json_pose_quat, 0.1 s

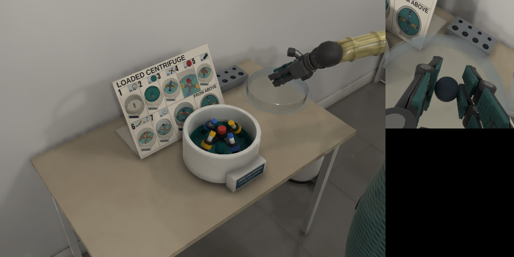R 684 -324 199, 70 6 -71, 9 -100 0, 33. Base. Camera 102 869 1146, 47 -56 -69, -76 -65 1
{"arm": {"position": [0.684, -0.324, 0.199], "rotation": [0.017, -0.924, -0.043, -0.379], "gripper": 0.033}, "base": [0.000, 0.000, 0.000]}

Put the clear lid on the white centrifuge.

{"arm": {"position": [0.688, -0.278, 0.232], "rotation": [0.024, -0.922, -0.061, -0.380], "gripper": 0.023}}
